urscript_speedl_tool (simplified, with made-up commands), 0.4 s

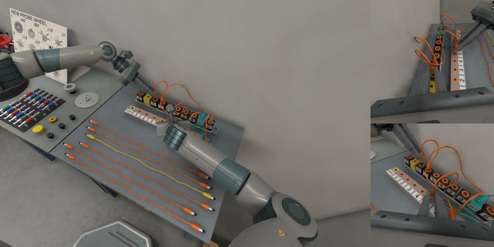R -20 607 481, -12 63 76, 99 0 15, 13. L -116 573 626, 71 69 -12, -17 0 -98, 13. Base. Camera 682, 6 79 61, 100 -8 0

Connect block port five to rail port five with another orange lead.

right: speedl(in_tool([-0.019, -0.001, 0.016, 0.00, 0.00, 0.00]), a=5)
right: rq_move(255)
left: speedl(in_tool([-0.022, 0.002, 0.019, -0.01, -0.02, 0.02]), a=5)
left: rq_move(255)
set_base([0.000, 0.000, 0.000])
